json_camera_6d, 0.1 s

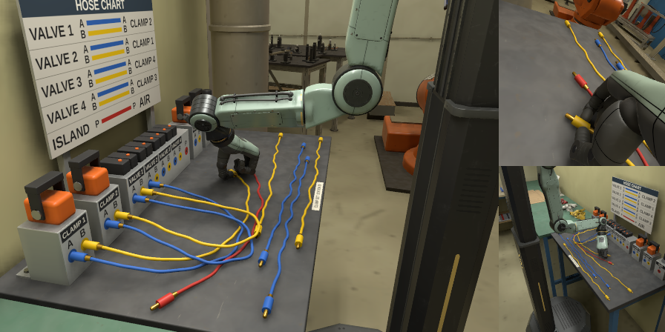R -41 34 1121, -11 85 51, 79 -24 57, 0, tips 22 41 126, 25 68 129, 8 52 81, -13 49 73. Base. Camera 462, 0 -92 -39
{"arm": {"position": [-0.041, 0.034, 1.121], "rotation": [-0.606, -0.463, 0.647, 0.789, -0.241, 0.566], "gripper": 0.000, "thumb": [0.022, 0.041, 0.126], "index": [0.025, 0.068, 0.129], "middle": [0.008, 0.052, 0.081], "ring": [-0.013, 0.049, 0.073]}, "base": [0.000, 0.000, 0.000]}

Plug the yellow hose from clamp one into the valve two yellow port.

{"arm": {"position": [-0.040, 0.035, 1.121], "rotation": [-0.607, -0.461, 0.647, 0.788, -0.243, 0.566], "gripper": 0.000, "thumb": [0.025, 0.061, 0.117], "index": [0.029, 0.051, 0.119], "middle": [0.008, 0.052, 0.078], "ring": [-0.014, 0.050, 0.070]}, "base": [0.000, 0.000, 0.000]}
